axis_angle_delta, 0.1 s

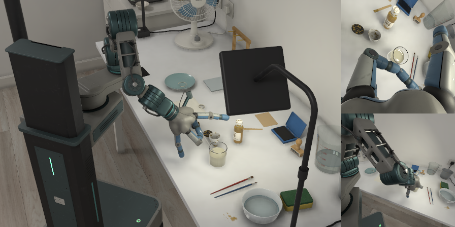R 48 -488 120, 34 -60 -72, -87 -50 0, 0, tips 0 -8 128, 111 0 148, 0 7 127, -110 0 149. Camera -1228 -946 1213, 73 34 -59, 40 -91 -2

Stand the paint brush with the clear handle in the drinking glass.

position: 0.0 0.0 0.0; rotation: 0.86 0.04 -0.51 0.1; thumb: 0.0 0.0 0.1; index: -0.1 0.0 0.1; middle: 0.0 0.0 -0.1; ring: 0.1 0.0 0.0
